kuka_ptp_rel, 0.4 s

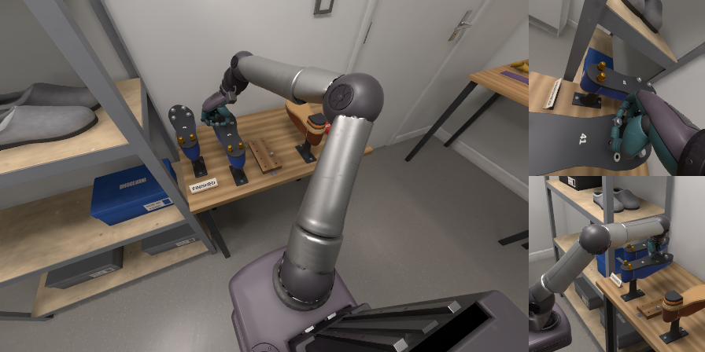R joints 40 41 56 75 -2 59 -60, 611 44 168, 1 0 -100, 46 89 0, 8, tips 17 29 106, 18 60 109, 6 43 74, -10 40 66, -21 39 60. Torso joints 508. Base. Camera 11 123 627, 56 -25 -79, -40 -91 0

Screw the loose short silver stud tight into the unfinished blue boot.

PTP_REL {A1 -5.97, A2 -14.64, A3 -13.39, A4 13.23, A5 -0.46, A6 -20.17, A7 32.88}
GRIP(0.0)
SET_thumb({thumb_x 1.0, thumb_y 9.4, thumb_z -3.2})
SET_index({index_x 1.4, index_y -5.1, index_z -4.5})
SET_middle({middle_x 0.1, middle_y -0.2, middle_z -4.4})
SET_ring({ring_x 0.0, ring_y 0.0, ring_z -3.1})
SET_little({little_x 0.8, little_y 0.3, little_z -2.9})
